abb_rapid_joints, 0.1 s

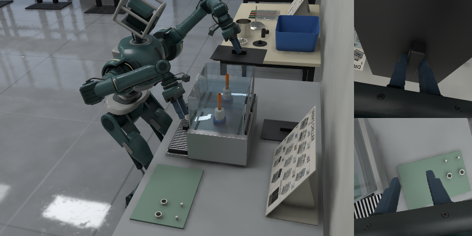R joints 133 67 -110 111 -93 86 27, 481 -345 305, 49 -14 -86, 19 -95 26, 44. L joints 137 28 -107 87 -73 87 68, 515 133 396, 44 7 -90, -22 97 -3, 19. Torso joints 266. Base. Camera 1195 -1468 1158, -46 70 -55, 85 51 -7
T_ROB_R: MoveAbsJ [132.9,66.6,-110.0,111.0,-93.4,86.5,27.1], vmax, fine, tool0;
T_ROB_R: g_MoveTo 44.1;
T_ROB_L: MoveAbsJ [136.8,27.6,-107.0,87.2,-73.5,87.4,68.4], vmax, fine, tool0;
T_ROB_L: g_MoveTo 19.5;
Set_torso [266.0];
Set_base [0.0,0.0,0.0];

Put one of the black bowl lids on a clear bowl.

T_ROB_L: MoveAbsJ [136.8,20.0,-104.7,84.0,-71.2,88.5,73.8], vmax, fine, tool0;
T_ROB_L: g_MoveTo 0.9;
Set_base [-0.1,0.2,0.0];
